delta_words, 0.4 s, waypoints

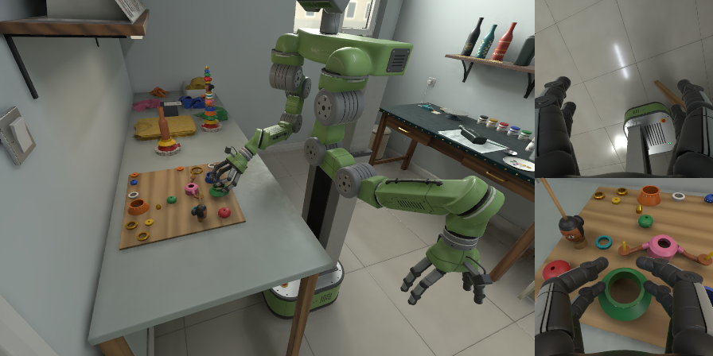R -176 593 835, -67 57 -47, -58 0 82, 33, tips 18 -26 145, 18 23 144, -18 34 146, -18 -33 146. L 435 540 345, 9 98 -17, -100 9 1, 126, tips 18 74 147, 18 -74 147, -18 -74 147, -18 74 147. Base. Camera 664, 2 56 83, 100 -4 0

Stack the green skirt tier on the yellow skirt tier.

R left 93 up 118 away 39 cw 18 close 1t500500500i500500500m500489498r500510498 B500500500
